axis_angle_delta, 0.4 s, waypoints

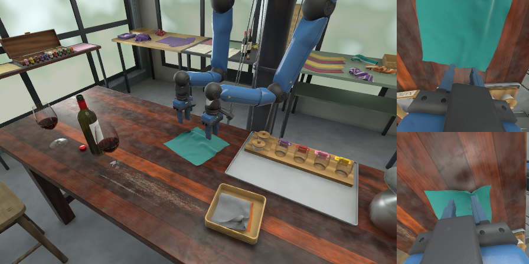R 396 -224 97, 0 0 -100, -99 13 0, 39. L 420 -32 96, 0 0 -100, -99 13 0, 38. Base. Camera 1130 426 724, -64 -49 -59, -60 80 -1

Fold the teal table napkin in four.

right position: 1.2 2.2 -7.4; rotation: 0.01 0.05 -1.00 2.4
left position: 1.8 -0.4 -7.3; rotation: 0.09 0.00 -1.00 2.6
base: 0.0 0.0 0.0
